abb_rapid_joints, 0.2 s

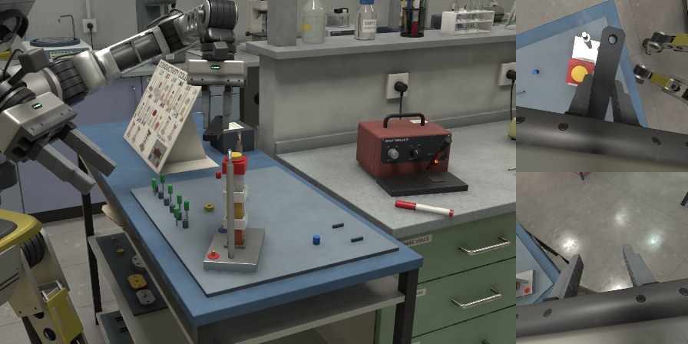R joints 122 73 -94 129 -105 70 51, 459 -243 343, 77 14 -62, 18 -98 0, 55. L joints 119 54 -98 102 -63 87 -26, 429 195 293, 6 -27 -96, -97 -24 0, 27. Torso joints 434. Base. Camera 903 -836 607, -33 88 -34, 94 35 0
T_ROB_R: MoveAbsJ [121.8,72.8,-93.7,129.3,-104.7,70.0,51.2], vmax, fine, tool0;
T_ROB_R: g_MoveTo 54.8;
T_ROB_L: MoveAbsJ [119.4,54.0,-98.1,102.4,-62.5,87.4,-26.3], vmax, fine, tool0;
T_ROB_L: g_MoveTo 26.7;
Set_torso [434.0];
Set_base [0.0,0.0,0.0];

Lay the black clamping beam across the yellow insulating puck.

T_ROB_L: MoveAbsJ [118.9,53.5,-98.2,101.0,-62.8,87.5,-27.2], vmax, fine, tool0;
T_ROB_L: g_MoveTo 18.6;
